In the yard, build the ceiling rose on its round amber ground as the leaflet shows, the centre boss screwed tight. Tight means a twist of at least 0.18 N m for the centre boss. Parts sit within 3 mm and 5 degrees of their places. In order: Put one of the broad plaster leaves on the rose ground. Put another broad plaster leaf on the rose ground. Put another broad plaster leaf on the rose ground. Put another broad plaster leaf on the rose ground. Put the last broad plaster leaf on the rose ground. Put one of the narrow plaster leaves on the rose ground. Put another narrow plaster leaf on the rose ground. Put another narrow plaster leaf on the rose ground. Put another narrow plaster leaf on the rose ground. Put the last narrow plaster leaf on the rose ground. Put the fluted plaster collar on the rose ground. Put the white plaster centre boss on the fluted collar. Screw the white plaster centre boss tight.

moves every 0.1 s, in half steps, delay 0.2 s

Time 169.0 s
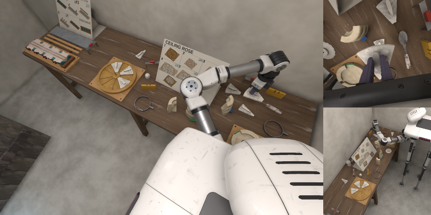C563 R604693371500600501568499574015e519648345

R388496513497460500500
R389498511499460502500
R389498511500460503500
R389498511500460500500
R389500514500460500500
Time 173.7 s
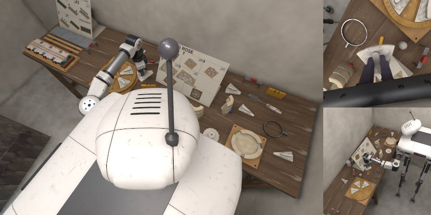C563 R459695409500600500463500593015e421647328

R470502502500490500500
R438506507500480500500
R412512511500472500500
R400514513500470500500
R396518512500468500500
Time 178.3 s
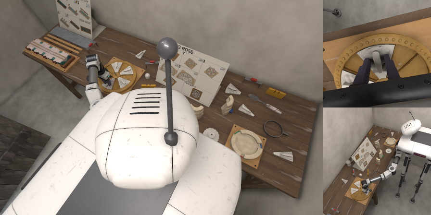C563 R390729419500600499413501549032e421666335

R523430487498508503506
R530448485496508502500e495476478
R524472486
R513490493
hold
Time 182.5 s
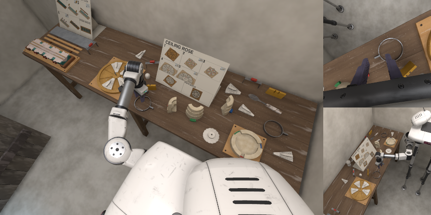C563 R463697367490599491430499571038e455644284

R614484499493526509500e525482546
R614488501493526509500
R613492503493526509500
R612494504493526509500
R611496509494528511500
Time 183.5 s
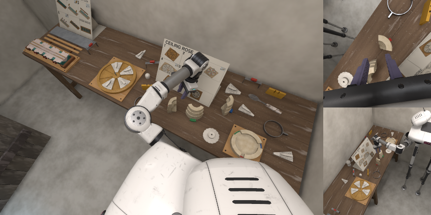C563 R524692370465593491473500596038e477634314

R609500523498526512500e589502571
R610500526500528513500e595502563
R608498528500528513500
R612498530501526511500
R609498533501526511500
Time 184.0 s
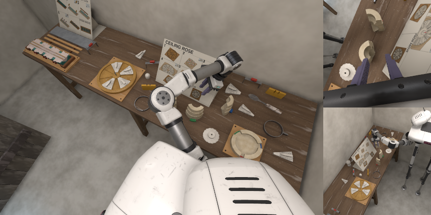C563 R549692375455589498495500600038e501634332

R609498536501526511500
R607498542501526511500
R608498545503526510500
R605504548503524510500
R603512551505524509500
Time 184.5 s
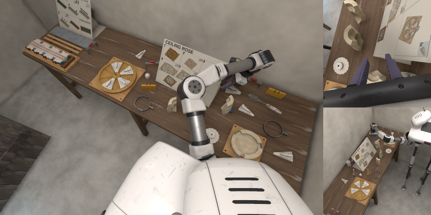C563 R578691384447584509518501598038e531636341

R597528554505522509500
R589546553504522508500
R570570550505522507500
R549590547505520507500
R524604540505518507500
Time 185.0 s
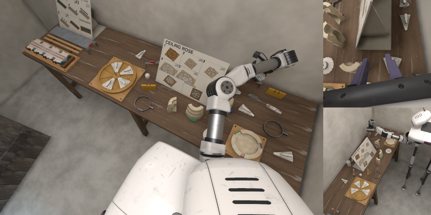C563 R603698397443579521536501593038e559646341

R507608533505516507500
R491594524505512504500
R488572516502508501500
R491540508
hold
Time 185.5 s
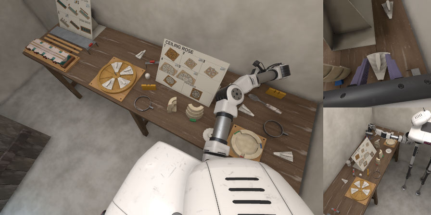C563 R606724406442575532549500587038e564659343

R500502500
hold
R498502499
R492510501500502500500
R484518500500506500500
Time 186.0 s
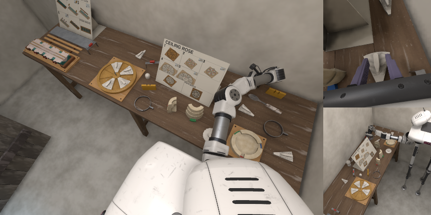C563 R606726406443575532549500587038e564660343

R482526501500508500500
R484530500501506498500
R489534501500504500500
R492534501500504500500
R496528502
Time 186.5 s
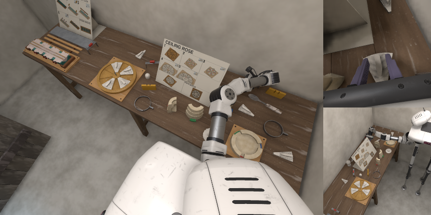C563 R602732406444575535553500585038e559662344

R497522500
R500512500
hold
hold
R500500500500500500462
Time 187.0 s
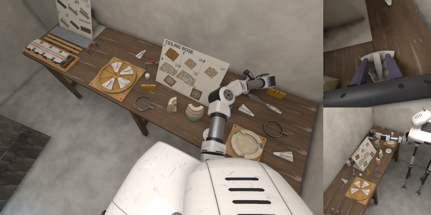C563 R602737406445575536554500584038e559664345

hold
hold
hold
hold
hold
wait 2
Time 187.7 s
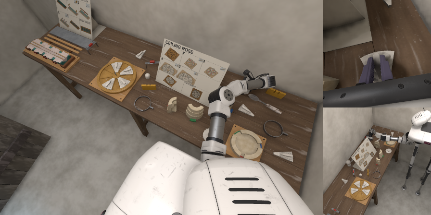C563 R602737406445575536554500584015e559664345

R500466500
R500432500
R500400500498498499500
R500392497495496496500
R502386497493496489500
R502386497488496483500
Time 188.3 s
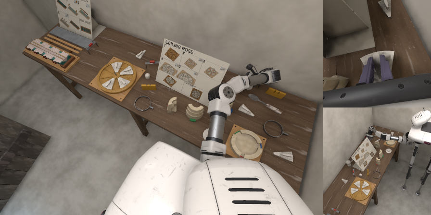C563 R602720406446576535553500584015e556655344

R505386497484494475500
R507390495479494468500
R497400490477494461500
R485412480475494457500
R464430469475494457500
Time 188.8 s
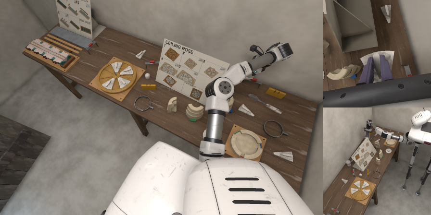C563 R603691405465591520550500587015e549642342

R444448458475494457500
R425466450477494459500
R414476444477494461500e350520483
R406488441482494471500e358522473
R402494440489494481500e369516462
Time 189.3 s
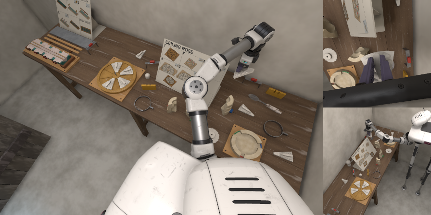C563 R588678394501600500546499589015e518639340

R398500442497492495500
R394502444499492504500
R392504447501494511500
R393504451501494511500
R409504461503494510500
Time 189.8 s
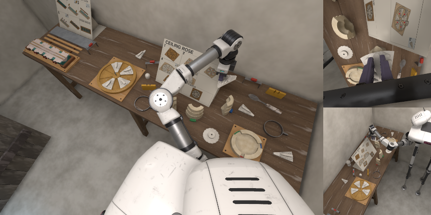C563 R561677379506600498540499592015e489640327

R430502472503494510500
R461502484
hold
hold
hold
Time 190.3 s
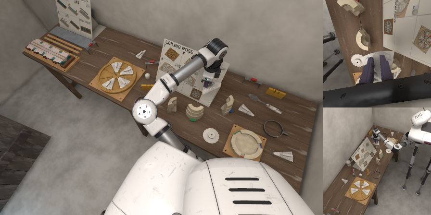C563 R547677373500600500537500593015e478638318

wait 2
B500501500
B501504500
B502508500
B503512500
B504517500
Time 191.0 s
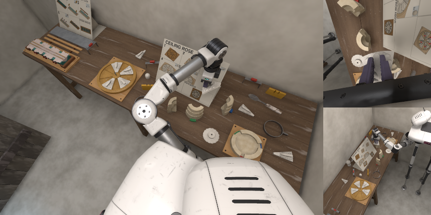C563 R546677374499600500537500593015e477638319

B505521500
B506524500
B506527500
B507531500
B508535500
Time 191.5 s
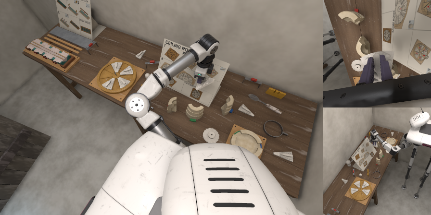C563 R537677382499600500537500593015e469638327

B509537500
B509539499
B509542499
B510544500
B510545500
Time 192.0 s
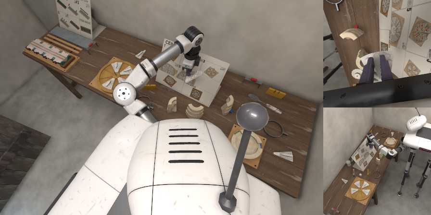C563 R522677397499600500537500593015e455638340

B511546500
B511546500
B511546500
B510546500
B510546500
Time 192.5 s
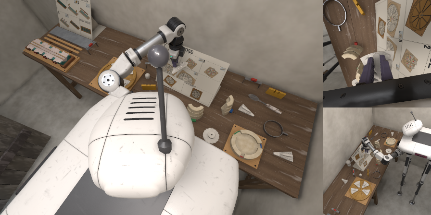C563 R505677412500600500537500593015e437638357

B510545500
B510544499
R500500500 B510542499
B509540500
B509537500
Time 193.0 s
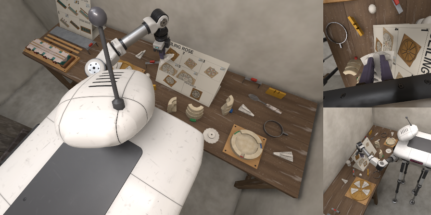C563 R487677429500600500537500593015e420638373

B508535500
B507532500
B506528500
B506524500
B505521500
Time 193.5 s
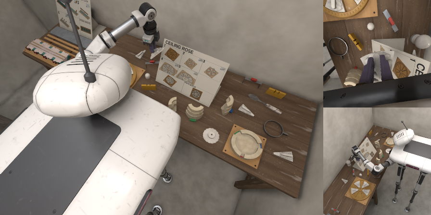C563 R475677440500600500537500593015e407638385

B504517500
B503513500
B502508500
B501504500
hold
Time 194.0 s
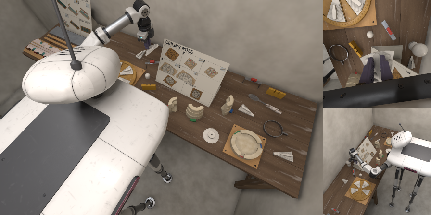C563 R469677446500600500537500593015e400638391

hold
R469500488502498504500
R433500478504496508500
R402498468506494512500
R389498466506494515500
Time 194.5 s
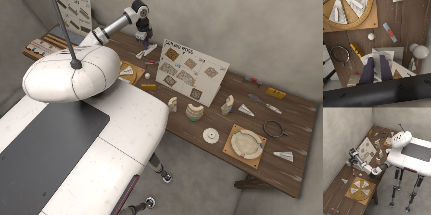C563 R460677443496600502535500594015e396638387

R382500468506494518500
R380502474505494522500
R378510480506492528500
R377518484509492533500e470496435
R379530491511494537500
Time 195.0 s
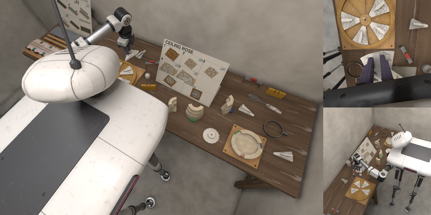C563 R433678436479598507530500595015e384636367

R384542497511494537500
R391554505510494536500
R397562510509494533500
R406572515508496529500
R414578518507496523500
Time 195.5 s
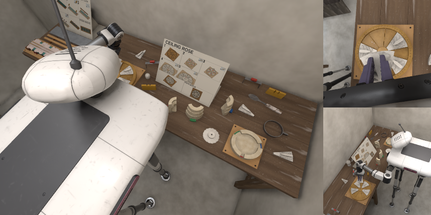C563 R403690436449585513524500597015e379637356

R421584522506496518500
R426588523504496514500
R433594520503496510500
R441594517501496506500
R457584512
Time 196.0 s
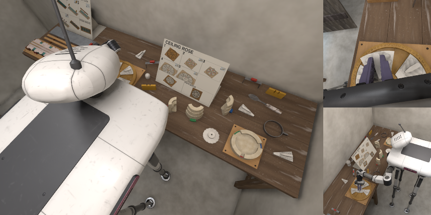C563 R381714441436576513520500598015e376646357

R475568508
R491540505
hold
hold
hold
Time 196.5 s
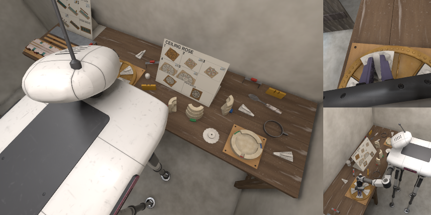C563 R376726442435575513520500598015e375653359

R502502504
R504504508502500501500
R506504512
R504504514
R503506510
R502508507
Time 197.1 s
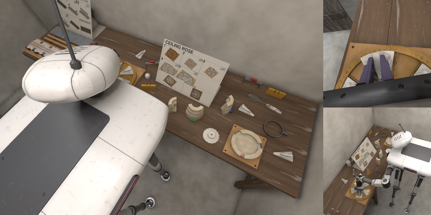C563 R377726445435575513519500598015e375654361

R502508504
R500508503
R500510500
R500512500
R500512500
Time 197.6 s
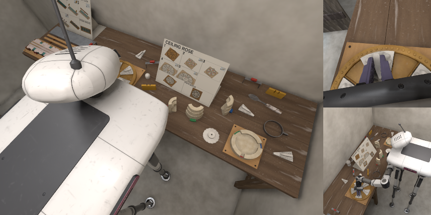C563 R377729446435575513519500598015e376656362

R500510500
hold
hold
R500502500501500498517
hold
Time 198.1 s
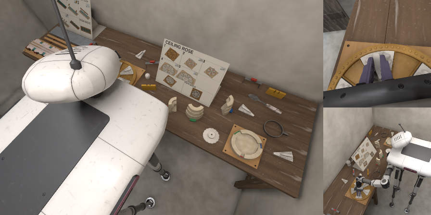C563 R377730446435575513519499598015e376657362

R500502500498500499500
hold
hold
hold
R500494500
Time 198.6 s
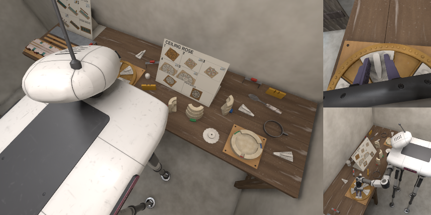C563 R377731446435575513519499598032e376657362

R500460500
R504422501499504502500
R530398501499512502500
R561392500500518500503
R584392500500524500500
R592396499500526500500
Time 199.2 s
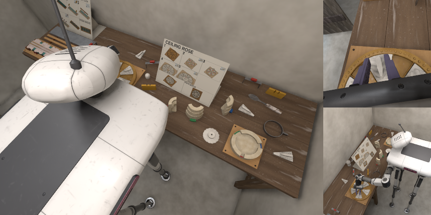C563 R383712446436575518527500596032e377646359

R597400500498528499500
R601402501498530499500e509480507
R607408498500532500500e510492516
R611416492500532500500e512488520
R617426481500532500500e517484527
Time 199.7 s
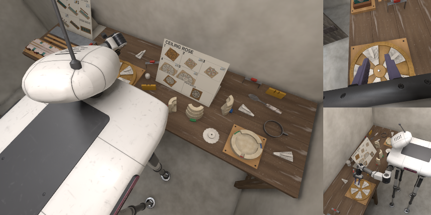C563 R406688446442575532548500588035e380637360

R622436472500534500500e520484529
R627448466500536500500e520494539
R629456460500538500500e526492544
R632464457500538500500e532494553
R631470454500538500500e539494560
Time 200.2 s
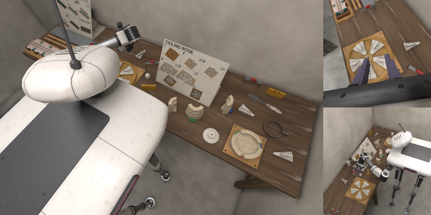C563 R437671439454575548572500569035e386633368

R632474449498540499500e546502570
R632478447498540499500e556494570
R633482445498542499500
R633486442500542500500
R634488441500542500500
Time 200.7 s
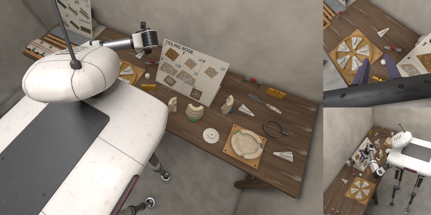C563 R470663426474575561592500540035e399630384

R634490438498542499500
R634492438500544497500
R634494435500544497500e598474544
R635496434498544499500e608488550
R635498434498544499500e619506556
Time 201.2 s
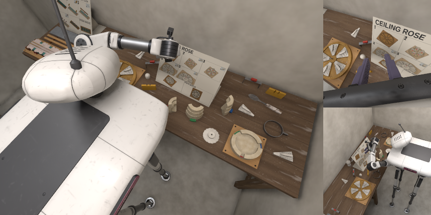C563 R504660411498574567600500503035e421621396

R633502432498546499500e620508545
R632502431498546499500e627522543
R631502428501544498500e626520531
R633504427500544497500e631530525
R633506427500544497500e628534515
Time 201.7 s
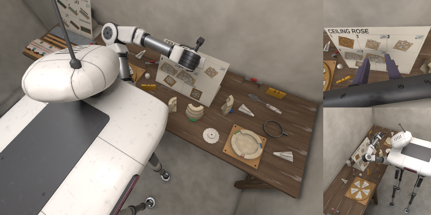C563 R538660393524575562593500464035e453624407

R631508425498544499500e618528502
R629512424500544500500e613528493
R626512422501544498500e616544493
R625516420500544497500e607546488
R625522420498542499500e598534476
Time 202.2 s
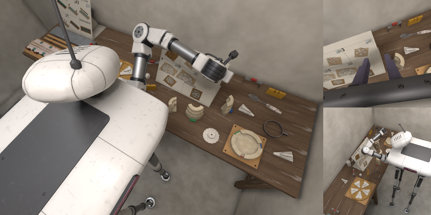C563 R571662374545575549573500432035e484631408

R623524419498542499500
R620528417500540497500
R616534416500540497500
R614540414501540498500
R610548414501538498500
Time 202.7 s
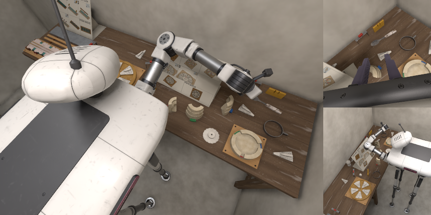C563 R605669351561574527541500409035e508639399

R601556412498536499500
R591568411498536499500
R584578411498536499500
R573590412500534497500
R563598415500532497500
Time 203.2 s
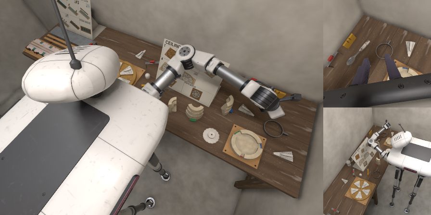C563 R628682331566575509513500401035e527650386

R558604418500530497500
R558606421500528500500
R558608424500526500500
R558606431498524499500
R550594447498518499500
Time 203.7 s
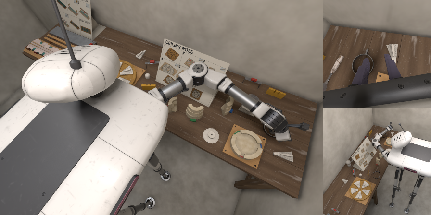C563 R644706309566575491486500401035e539666372

R538574469501512498500
R521544486
hold
hold
hold
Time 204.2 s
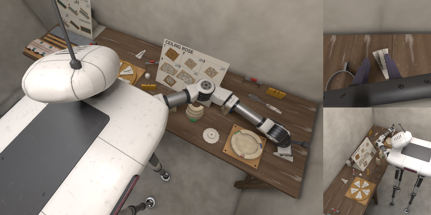C563 R654725299565574484475501403035e543675362

hold
hold
R511520493499496502500
R520540485499494502500
R523550480500494500500
R520544485500494500500
